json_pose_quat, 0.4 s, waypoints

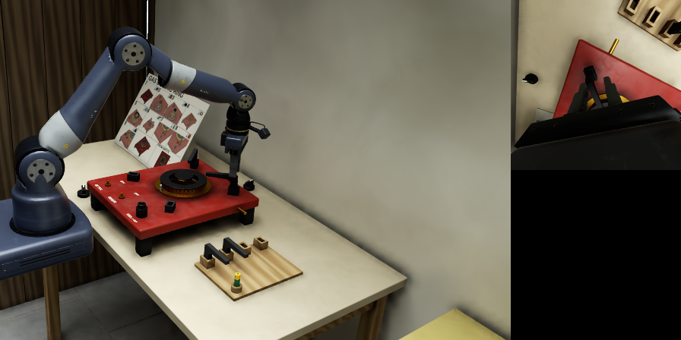R 577 -145 174, 0 0 -100, -75 -66 0, 32. Base. Camera -394 -1350 870, 60 69 -41, 78 -62 9
{"arm": {"position": [0.577, -0.145, 0.174], "rotation": [0.001, 0.912, -0.410, 0.002], "gripper": 0.032}, "base": [0.000, 0.000, 0.000]}

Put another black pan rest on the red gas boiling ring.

{"arm": {"position": [0.482, -0.263, 0.170], "rotation": [-0.005, 0.785, -0.619, -0.008], "gripper": 0.034}}
